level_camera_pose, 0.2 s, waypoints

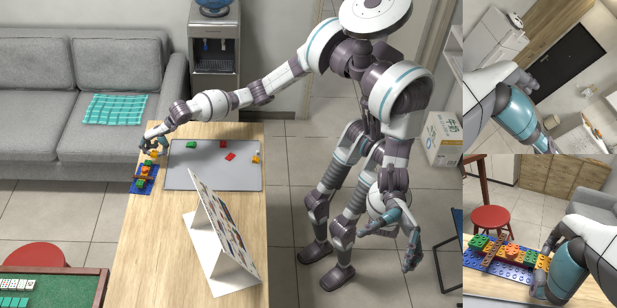R -347 1546 1637, -6 96 -29, -98 0 21, 13, tips 25 34 133, 26 80 135, 9 54 81. L 416 1092 795, -70 16 -69, -70 0 71, 119, tips 21 14 152, 30 -130 154, 6 -130 154. Base. Camera 1616, 0 68 73, 100 0 0
R413887659494596471402500521013t500500500i500500500m500500500 L604773449430516431430500571119t500500500i500500500m500500500 B500500500

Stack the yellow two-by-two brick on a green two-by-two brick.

R406887654495595470401500515000t501508497i502490496m500502498 L604773449429516431430500572119
